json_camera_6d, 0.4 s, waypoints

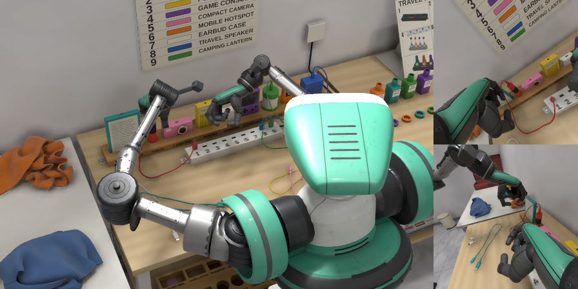R 19 -48 1765, -7 100 -5, -100 -6 7, 10, tips 17 30 107, 18 65 108, 6 44 74, -10 40 66, -22 39 60. L -163 -69 1751, 1 69 72, 41 66 -64, 12, tips 17 -28 107, 18 -66 108, 6 -44 74, -10 -40 66, -22 -39 59. Base. Camera 1324, 1 -74 -67
{"right": {"position": [0.019, -0.048, 1.765], "rotation": [-0.067, -0.056, -0.996, -0.996, -0.063, 0.071], "gripper": 0.010, "thumb": [0.017, 0.030, 0.107], "index": [0.018, 0.065, 0.108], "middle": [0.006, 0.044, 0.074], "ring": [-0.010, 0.040, 0.066], "little": [-0.022, 0.039, 0.060]}, "left": {"position": [-0.163, -0.069, 1.751], "rotation": [0.913, -0.296, 0.279, 0.407, 0.656, -0.636], "gripper": 0.012, "thumb": [0.017, -0.028, 0.107], "index": [0.018, -0.066, 0.108], "middle": [0.006, -0.044, 0.074], "ring": [-0.010, -0.040, 0.066], "little": [-0.022, -0.039, 0.059]}, "base": [0.000, 0.000, 0.000]}

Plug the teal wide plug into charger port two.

{"right": {"position": [0.019, -0.048, 1.765], "rotation": [-0.068, -0.056, -0.996, -0.995, -0.063, 0.071], "gripper": 0.010, "thumb": [0.017, 0.029, 0.107], "index": [0.019, 0.065, 0.108], "middle": [0.006, 0.044, 0.074], "ring": [-0.010, 0.040, 0.066], "little": [-0.021, 0.039, 0.060]}, "left": {"position": [-0.132, -0.008, 1.707], "rotation": [0.912, -0.265, 0.313, 0.409, 0.616, -0.673], "gripper": 0.011, "thumb": [0.017, -0.028, 0.107], "index": [0.018, -0.065, 0.108], "middle": [0.006, -0.044, 0.074], "ring": [-0.010, -0.041, 0.066], "little": [-0.021, -0.039, 0.059]}, "base": [0.000, 0.000, 0.000]}
